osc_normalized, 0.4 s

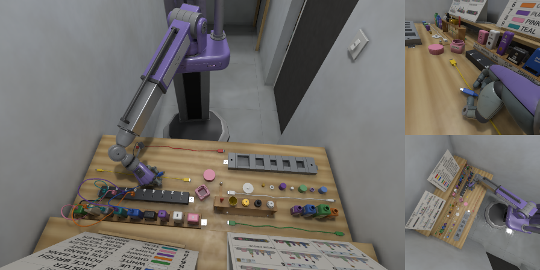R 658 -193 1, -22 43 -87, 90 44 -1, 9, tips 18 28 104, 18 68 105, 6 36 87, -8 31 78, -18 32 70. Base. Camera 1032 -8 891, -55 4 -83, 9 100 -2

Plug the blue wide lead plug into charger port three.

[0.004, 0.001, -0.016, 0.000, 0.000, 0.000, 0.84, 0.000, 0.016, -0.002, 0.000, -0.010, 0.001, 0.000, 0.000, 0.000, 0.000, 0.000, 0.000, 0.000, 0.000, 0.000, 0.000, 0.000, 0.000]
